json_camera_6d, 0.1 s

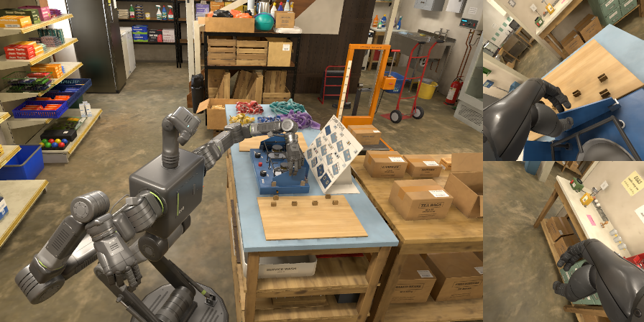R -300 316 885, -3 87 49, 72 36 -59, 26, tips 15 26 125, 24 67 125, 6 68 125, -10 40 66, -21 39 60. L 241 52 1621, 2 90 43, -17 -42 89, 15, tips 15 -32 125, 24 -62 126, 6 -61 126, -10 -42 64, -22 -40 58. Base. Camera 962, 3 -87 -49
{"right": {"position": [-0.300, 0.316, 0.885], "rotation": [0.690, -0.336, 0.642, 0.723, 0.359, -0.590], "gripper": 0.026, "thumb": [0.015, 0.026, 0.125], "index": [0.024, 0.067, 0.125], "middle": [0.006, 0.068, 0.125], "ring": [-0.010, 0.040, 0.066], "little": [-0.021, 0.039, 0.060]}, "left": {"position": [0.241, 0.052, 1.621], "rotation": [-0.986, 0.085, -0.144, -0.166, -0.417, 0.893], "gripper": 0.015, "thumb": [0.015, -0.032, 0.125], "index": [0.024, -0.062, 0.126], "middle": [0.006, -0.061, 0.126], "ring": [-0.010, -0.042, 0.064], "little": [-0.022, -0.040, 0.058]}, "base": [0.000, 0.000, 0.000]}

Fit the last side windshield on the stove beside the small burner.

{"right": {"position": [-0.300, 0.316, 0.885], "rotation": [0.690, -0.335, 0.642, 0.723, 0.360, -0.589], "gripper": 0.026, "thumb": [0.015, 0.026, 0.124], "index": [0.023, 0.067, 0.125], "middle": [0.006, 0.068, 0.125], "ring": [-0.010, 0.040, 0.066], "little": [-0.021, 0.039, 0.059]}, "left": {"position": [0.241, 0.048, 1.619], "rotation": [-0.986, 0.085, -0.144, -0.166, -0.417, 0.893], "gripper": 0.015, "thumb": [0.015, -0.032, 0.125], "index": [0.024, -0.062, 0.126], "middle": [0.006, -0.062, 0.126], "ring": [-0.010, -0.041, 0.065], "little": [-0.022, -0.040, 0.058]}, "base": [0.000, 0.000, 0.000]}
